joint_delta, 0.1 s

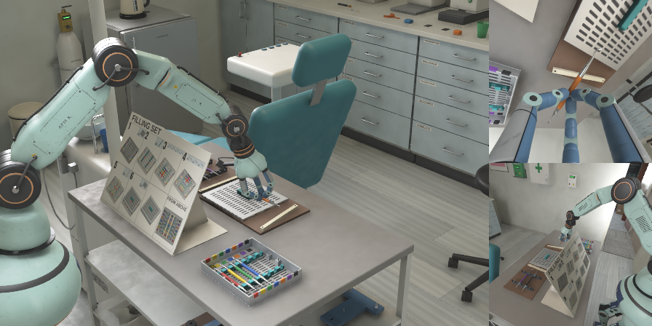R joints 21 36 90 7 31 -26, 584 -222 115, 30 -9 -95, 95 0 31, 3, tips 0 -11 145, 7 5 145, -7 5 145. Torso joints 305. Base. Camera -466 -1467 1015, 56 70 -44, 77 -63 -3

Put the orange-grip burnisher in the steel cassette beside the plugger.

R551505502519522435497t500502499i497497498m503497498 B500500500
